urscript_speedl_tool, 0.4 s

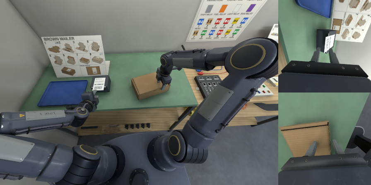R 151 566 445, -1 100 4, 32 4 -95, 54. L -279 551 358, -5 50 87, -3 -87 50, 30. Base. Head -9 56. Camera 652, 0 83 56, 100 0 0

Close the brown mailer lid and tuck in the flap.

speedl(in_tool([0.038, -0.043, -0.067, -0.02, -0.01, -0.02]), a=5) # right
rq_move(38) # right
speedl(in_tool([-0.002, 0.014, 0.107, 0.01, 0.02, 0.00]), a=5) # left
rq_move(185) # left
set_base([0.000, 0.000, 0.000])
set_head([0.00, 0.00])
